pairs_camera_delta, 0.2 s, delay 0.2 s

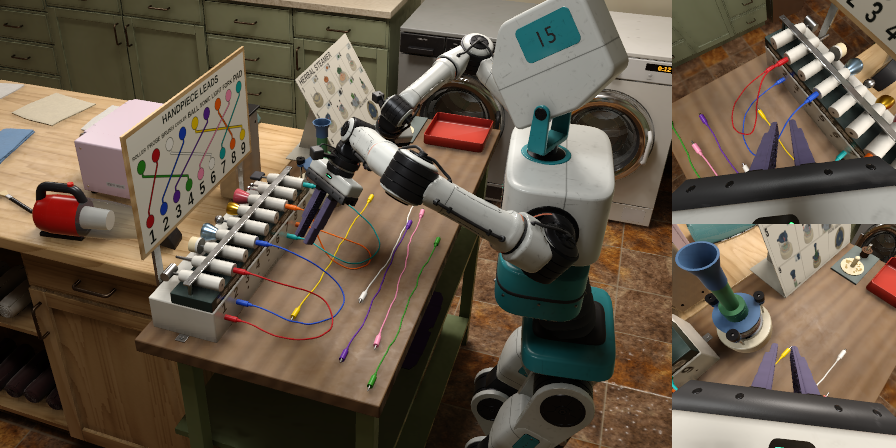R 98 -163 2044, -18 41 89, 96 -11 25, 24. L -68 25 1708, -45 84 31, -63 -54 56, 21. Base. Camera 1119, 0 -84 -55

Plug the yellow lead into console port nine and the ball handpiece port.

R: position x=-2 y=+18 z=+12 rotation rx=+1.0 ry=+12.9 rz=+6.6 | L: position x=+7 y=-3 z=+4 rotation rx=-5.2 ry=-12.3 rz=-9.9 | base forward=+0 left=+0 turn_left=+0.0
